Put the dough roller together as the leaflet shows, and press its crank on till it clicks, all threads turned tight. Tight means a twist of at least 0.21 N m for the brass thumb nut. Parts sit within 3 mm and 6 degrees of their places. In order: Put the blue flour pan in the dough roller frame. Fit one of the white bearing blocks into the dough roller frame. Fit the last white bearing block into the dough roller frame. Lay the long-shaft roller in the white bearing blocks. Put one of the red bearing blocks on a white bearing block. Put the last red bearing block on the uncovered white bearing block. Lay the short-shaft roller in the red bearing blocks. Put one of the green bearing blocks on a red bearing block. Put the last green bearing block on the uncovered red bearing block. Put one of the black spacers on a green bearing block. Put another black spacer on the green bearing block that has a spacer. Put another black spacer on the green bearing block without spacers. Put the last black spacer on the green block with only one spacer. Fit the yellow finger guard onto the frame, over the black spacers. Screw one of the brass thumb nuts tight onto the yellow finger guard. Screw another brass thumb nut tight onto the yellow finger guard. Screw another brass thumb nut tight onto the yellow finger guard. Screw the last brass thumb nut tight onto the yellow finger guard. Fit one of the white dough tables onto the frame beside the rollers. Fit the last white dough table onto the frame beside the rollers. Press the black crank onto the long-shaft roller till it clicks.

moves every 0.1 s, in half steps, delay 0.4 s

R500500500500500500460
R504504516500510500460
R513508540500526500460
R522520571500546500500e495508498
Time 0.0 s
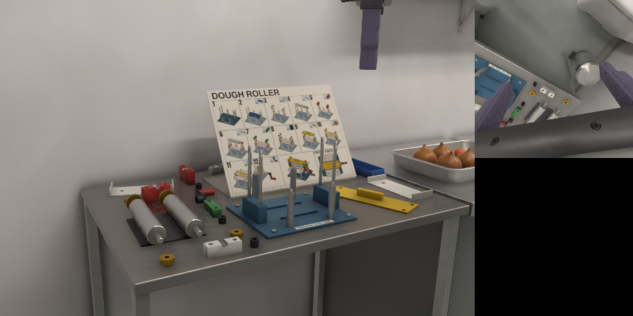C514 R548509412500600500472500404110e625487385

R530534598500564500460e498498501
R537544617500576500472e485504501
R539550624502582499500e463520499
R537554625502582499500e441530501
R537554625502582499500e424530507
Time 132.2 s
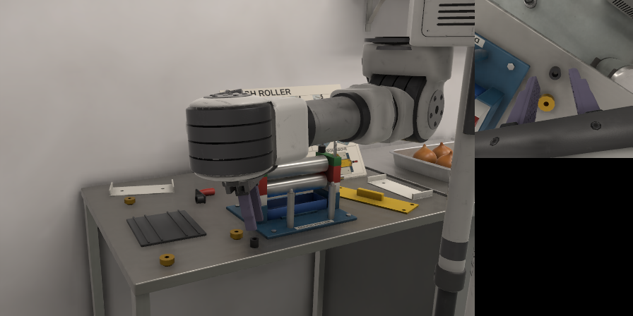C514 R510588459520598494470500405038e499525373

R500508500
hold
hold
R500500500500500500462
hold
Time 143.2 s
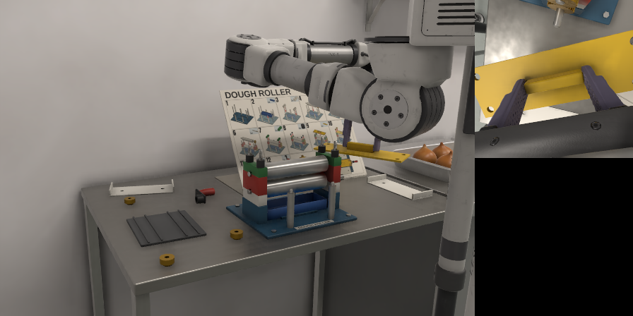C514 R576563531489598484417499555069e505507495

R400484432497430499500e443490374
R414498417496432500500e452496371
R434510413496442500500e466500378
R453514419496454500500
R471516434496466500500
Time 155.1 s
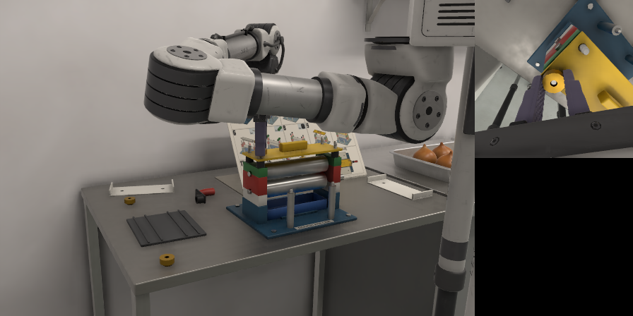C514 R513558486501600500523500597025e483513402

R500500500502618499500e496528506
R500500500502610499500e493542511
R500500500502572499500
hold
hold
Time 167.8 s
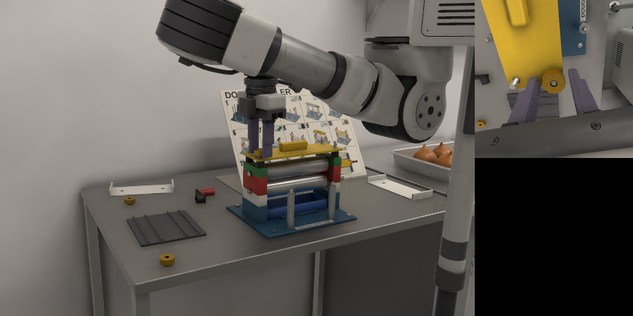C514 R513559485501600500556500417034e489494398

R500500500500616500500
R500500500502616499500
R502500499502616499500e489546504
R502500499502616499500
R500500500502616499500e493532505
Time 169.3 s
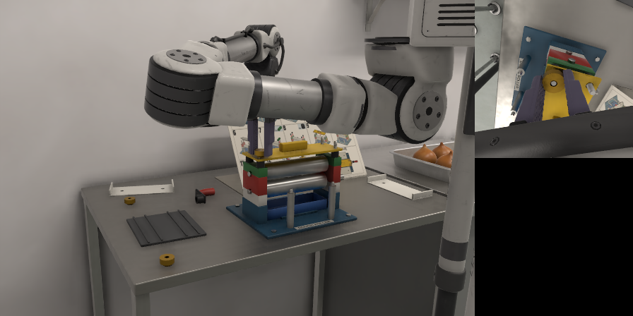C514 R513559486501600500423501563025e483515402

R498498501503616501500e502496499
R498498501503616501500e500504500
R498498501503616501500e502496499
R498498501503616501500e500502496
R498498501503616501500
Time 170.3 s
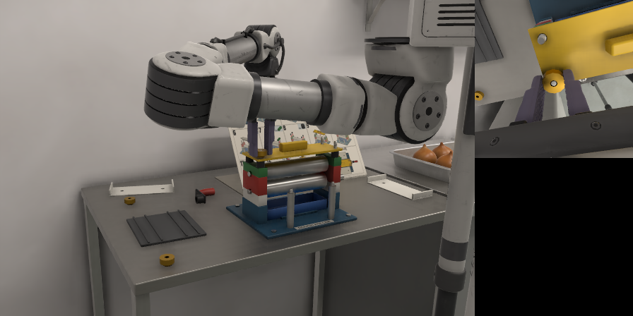C514 R513559485501600500594500535025e482517403

hold
hold
hold
hold
R500496500
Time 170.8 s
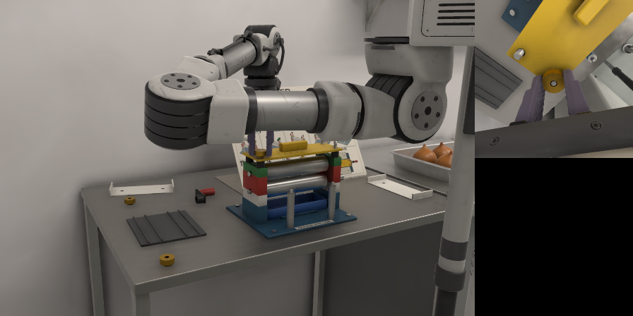C514 R513559485501600500599499485025e481523404

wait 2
R500496500500498500512
R500496500500494500500
R500498500502492499500
R500500500500486500500e500490496
R500502500500450500500
R500500500499410498500e507466489
R500500500499388498500
R500500500498384501500e508452486
R500500500498384501500
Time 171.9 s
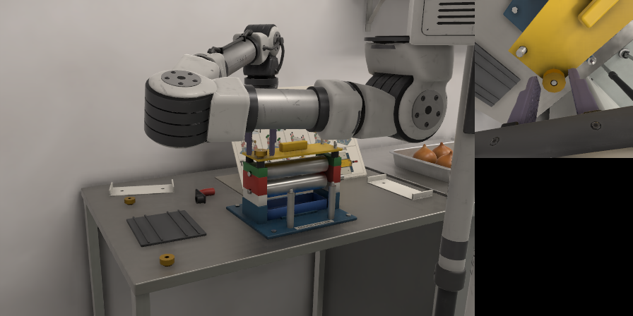C514 R513559486500600500600500495037e482522404

R500500500500386500500e511456490
R500500500500386500500
R500500500500384500500e514454491
R500500500499384498500e518446491
R500498500499384498500
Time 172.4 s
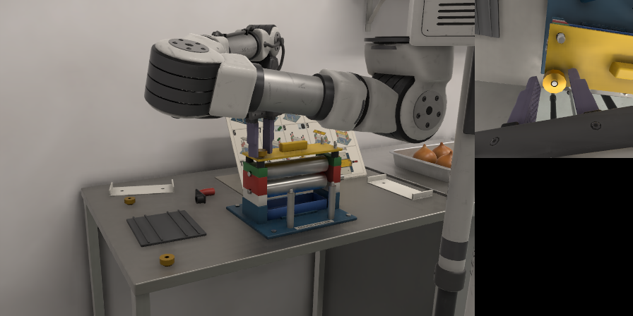C514 R513559485501600500558500581037e483511401

R500498500500384500500
R500500500500384500500e511474500
R500500500499384498500e506486498
R500500500499384498500e498506501
R500500500500384500500
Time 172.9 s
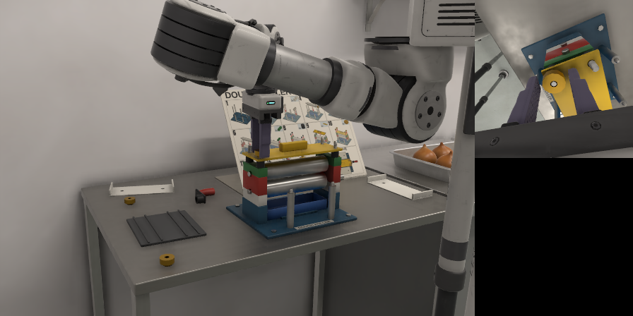C514 R513559485501600500459500591037e487499399

R500500500500384500500e498506501
R500500500497384499500
R500500500499386498500e496510501
R500500500500386500500
R500500500500384500500e497508499
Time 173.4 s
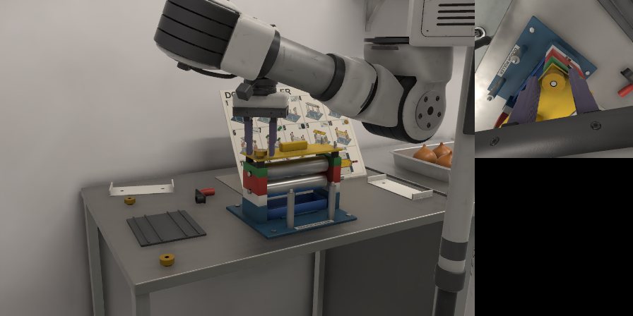C514 R513559486500600501400500510037e489495399

R500500500497384499500
R500500500499384498500e498506501
R500500500500384500500e502498499
R500500500500384500500e497508499
R500500500499384498500
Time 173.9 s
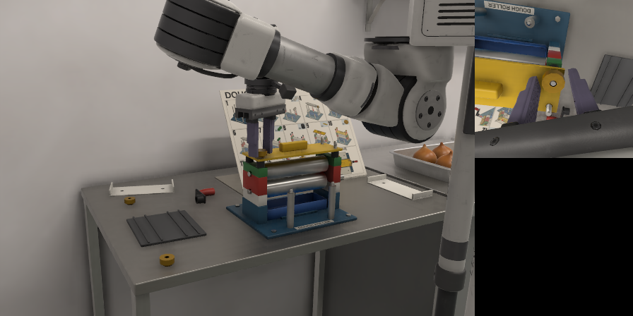C514 R513559485500600500442501419037e489495399

R500500500499392498500
R500500500500430500500
hold
R500500500500496500500
hold
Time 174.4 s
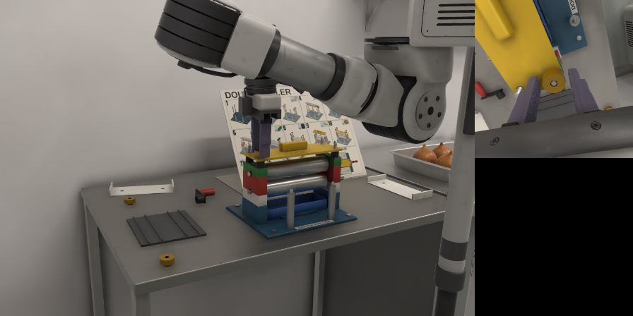C514 R513559486501600500541500409037e489495399

R500500500500500500463
R500500500500504500500
R500500500500506500500
R500500500500508500500
R500500500500514500500
R500500500500550500500
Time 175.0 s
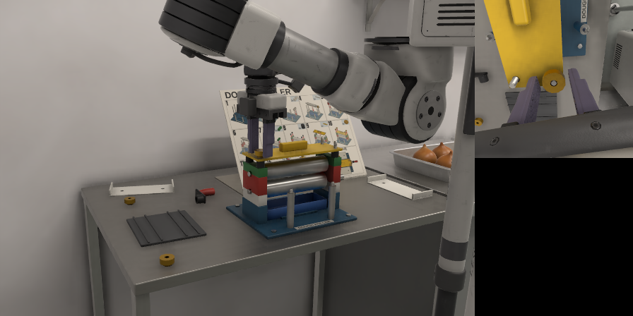C514 R513559485501600500559500419037e491491398

R500500500500590500500
R500500500500612500500
R500500500501616502500e481552505
R500500500503616501500
R500500500502616499500e488544507
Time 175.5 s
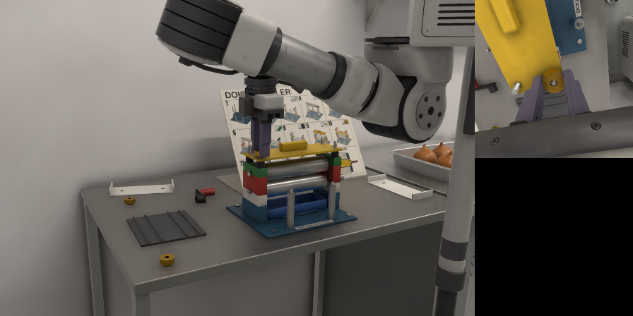C514 R513559485501600500535500406025e489494399

R500500500502616499500
R499500498502614499500
R499500498502614499500e492542507
R499500498502616499500e498516501
R499500498502616499500e500504496
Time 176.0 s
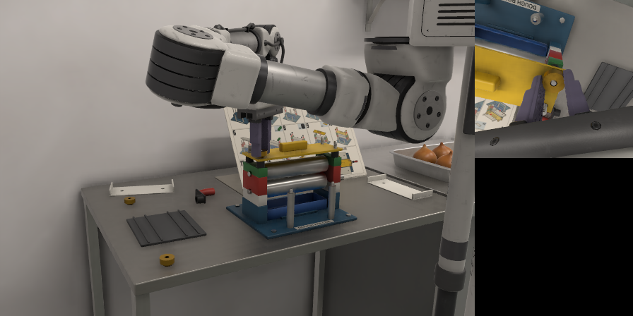C514 R513559486501600500437500423025e485507400

R499500498502616499500e500508500
R499500498503616501500e503496497
R499500498503616501500e501504497
R499500498501616502500e500498496
R499500498501616502500e500500500
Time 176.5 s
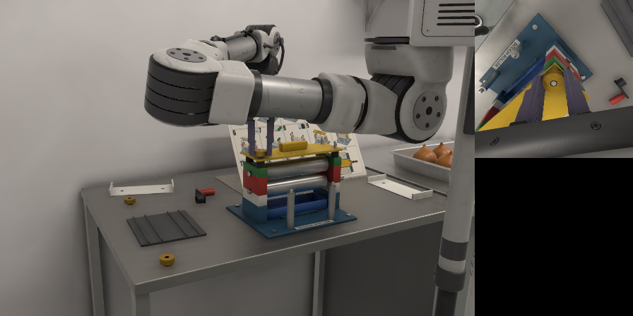C514 R513559486501600500401501516025e483514402

R499498498501614502500e500500500
R499498498503614501500e504494499
R499498498503616501500e502502499
R499498498503616501500e504490492
R499498498502616499500e501500497
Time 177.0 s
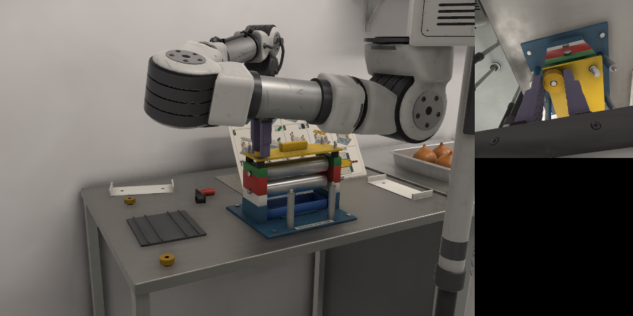C514 R513559486501600500464500593025e483515402

R499498498502616499500e500508500
R500498500502616499500e501498497
R500498500502616499500e499506498
R500498500502616499500
R500498500502608499500e493538505
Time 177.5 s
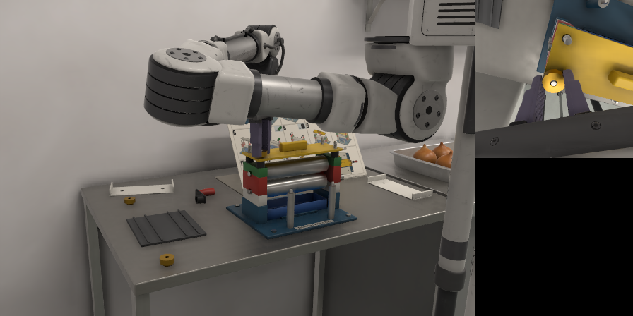C514 R513559486501600500563500578025e483514402

R500498500502568499500
R500498500502526499500
hold
hold
R500498500500498500512
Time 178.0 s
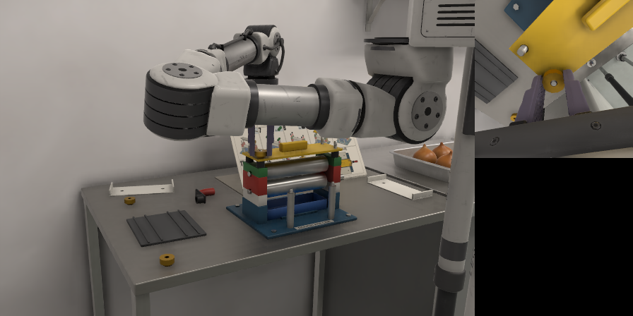C514 R513559485501600500599499490025e482519403

R500498500500494500500
R500498500502492499500
R500500500502486499500
R500502500500448500500
R500502500497408499500e505466490
R500500500497388499500
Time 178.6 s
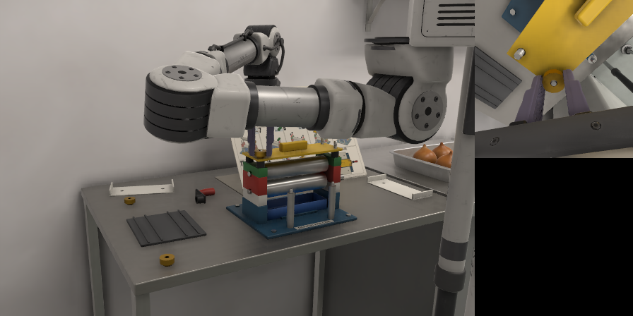C514 R513559485501600500599499487025e482520404

R500498500500384500500e510454488
R500500500500382500500
R500500500500382500500e513452489
R500500500500384500500
R500500500499384498500e516450492
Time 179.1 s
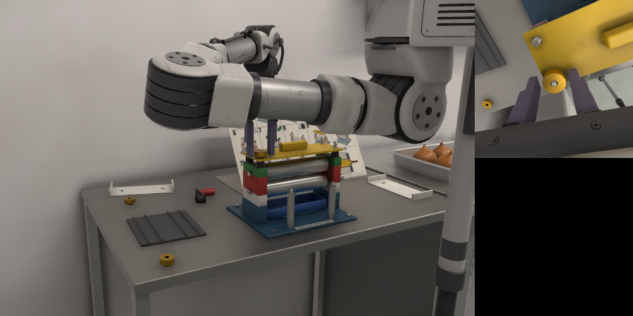C514 R513559486501600500591499542037e483514402

R500500500499384498500
R500498500498382501500e518446496
R500500500498382501500e508474499
R500500500499384498500
R500500500499384498500e499504498
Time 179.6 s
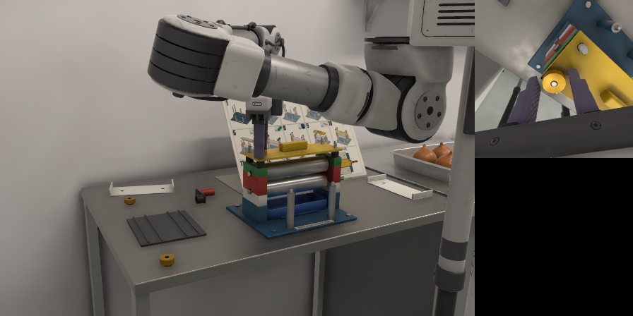C514 R513559486501600500508500600037e486502399

R500498500500382500500e502498499
R500500500500382500500e497506499
R500500500500384500500e502494499
R500500500499384498500e499502498
R500500500499382498500e503496503
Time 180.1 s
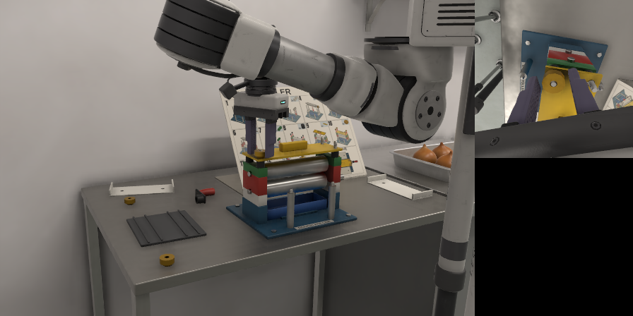C514 R513559485501600500417501555037e489495399

R500500500499382498500e499506503
R500500500498384501500e501494502
R500500500498384501500e498500501
R500500500499390498500e502498499
R500500500499430498500
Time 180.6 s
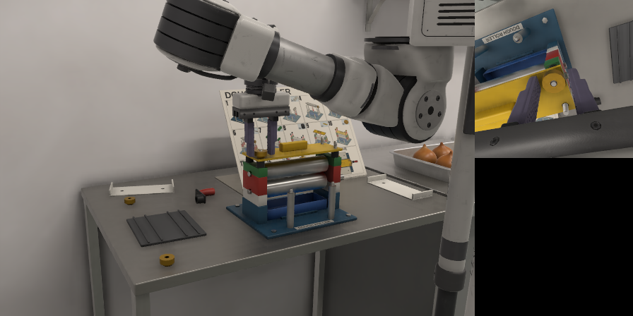C514 R513559486501600501411501454037e489495399

R500500500500472500500
R500500500
hold
hold
hold
